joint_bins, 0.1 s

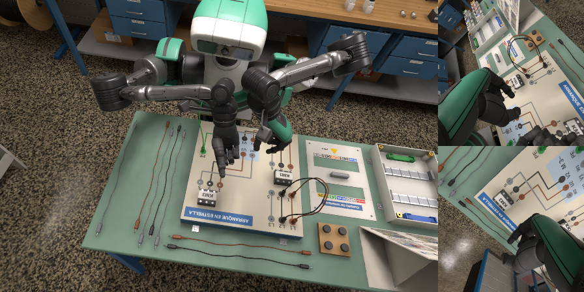R joints 122 22 -76 106 -93 93 74, 494 37 256, 89 22 -41, -41 -1 -91, 10, tips 15 29 124, 15 65 125, 7 43 74, -10 40 66, -21 39 59. L joints 164 26 -121 90 -50 114 -40, 433 139 310, -1 -24 -97, 5 -97 24, 10, tips 15 -29 124, 15 -64 125, 6 -43 74, -10 -40 66, -22 -39 59. Torso joints 183. Base. Camera 817 21 875, -55 0 -83, -12 99 7

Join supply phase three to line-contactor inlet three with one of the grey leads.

130 132 119 128 123 135 100 27 128 128 128 128 128 128 128 128 128 128 128 128 128 128 128 126 130 136 131 142 128 168 26 128 128 128 128 128 128 128 128 128 128 128 128 128 128 128 128 128 128 128
